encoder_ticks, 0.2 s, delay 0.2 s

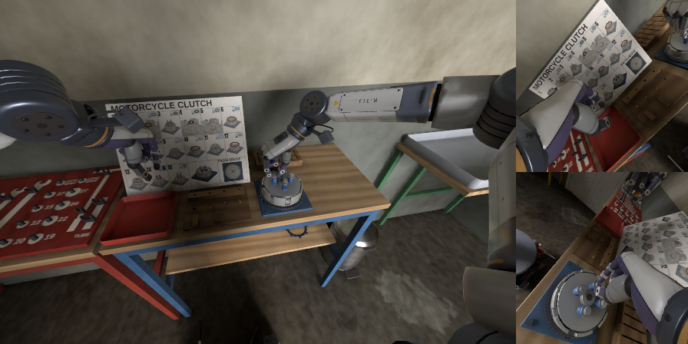R joints 120 41 -127 93 -33 53 116, 535 -139 937, -1 0 -100, 0 100 0, 1, tips 14 35 125, 16 57 125, 7 45 63, -10 43 56, -22 42 51. L joints 119 57 -97 121 83 -73 53, 497 176 1033, 0 0 -100, -97 26 0, 11, tips 15 -28 124, 15 -66 126, 7 -43 74, -10 -40 66, -22 -39 59. Torso joints 588. Base. Camera 133 -15 1308, 75 -13 -65, -18 -98 0
3418,2510,600,3105,1677,2651,3362,1,14,35,125,16,57,125,7,45,63,-10,43,56,-22,42,51,3397,2692,948,3429,2996,1218,2649,11,15,-28,124,15,-66,126,7,-43,74,-10,-40,66,-22,-39,59,588,0,0,2048

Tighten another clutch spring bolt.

3417,2511,600,3106,1675,2650,3360,9,15,29,125,16,63,125,7,45,63,-10,43,55,-21,42,51,3397,2692,948,3429,2996,1218,2649,12,15,-28,124,15,-66,126,7,-43,74,-10,-40,66,-21,-39,60,588,0,0,2048
